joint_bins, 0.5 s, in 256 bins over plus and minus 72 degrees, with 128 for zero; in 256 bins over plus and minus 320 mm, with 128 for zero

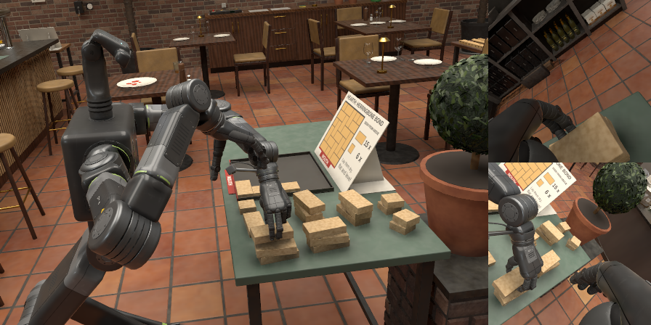R joints 108 81 -59 128 -78 91 -148, 332 -292 348, 0 1 -100, 94 35 0, 96, tips 15 -12 123, 21 106 124, 4 106 125, -13 107 122, -28 104 102. L joints 89 4 -96 80 95 -47 -16, 437 -168 85, 0 0 -100, -4 100 0, 51, tips 15 -13 125, 24 -79 125, 6 -79 126, -10 -40 60, -21 -41 54. Torso joints 269. Base. Camera 198 -1231 783, 15 90 -41, 98 -19 -7

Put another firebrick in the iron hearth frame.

128 128 128 128 128 128 128 255 128 128 128 128 128 128 128 128 128 128 128 128 128 128 128 130 162 133 145 143 118 103 95 128 128 128 128 128 128 128 128 128 128 128 128 128 128 127 128 128 128 128
